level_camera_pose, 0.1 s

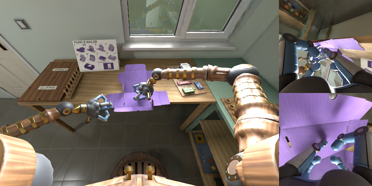R -6 720 505, -46 89 -8, -67 -29 69, 17, tips 0 -2 180, 34 0 132, 0 34 132, -34 0 132. L -218 678 395, 68 61 40, -69 72 8, 15, tips 0 0 179, 34 0 132, 0 -34 133, -35 0 132. Base. Head 0 52. Camera 1563, 0 79 62, 100 0 0
R499680376454589492433471569017t500500500i500500500m500500500r500500500 L445670349568561540431572508015t500500500i500500500m500500500r500500500 B500500500 E500500

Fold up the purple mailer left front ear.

R499683377455589493433472569034t500482508m500500501 L445670348568561541431572508015i500500501m500500499r501500499 E499500
